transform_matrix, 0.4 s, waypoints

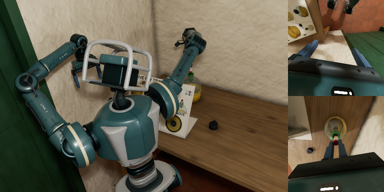R 337 -675 257, 0 -1 -100, 65 -76 1, 15. L 363 -9 422, 0 0 -100, 0 100 0, 110. Base. Camera -754 377 1071, 70 -44 -56, -58 -80 -11
right matrix: 0.758 0.652 -0.003 0.337 0.652 -0.758 -0.013 -0.675 -0.011 0.008 -1.000 0.257; gripper: 0.015
left matrix: -1.000 -0.001 0.000 0.363 -0.001 1.000 -0.001 -0.009 0.000 -0.001 -1.000 0.422; gripper: 0.110
base: 0.000 0.000 0.000

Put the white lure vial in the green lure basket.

right matrix: 0.757 0.653 -0.003 0.335 0.653 -0.757 -0.007 -0.674 -0.007 0.003 -1.000 0.233; gripper: 0.007
left matrix: -1.000 -0.001 0.000 0.363 -0.001 1.000 -0.001 -0.010 0.000 -0.001 -1.000 0.422
base: 0.000 0.000 0.001
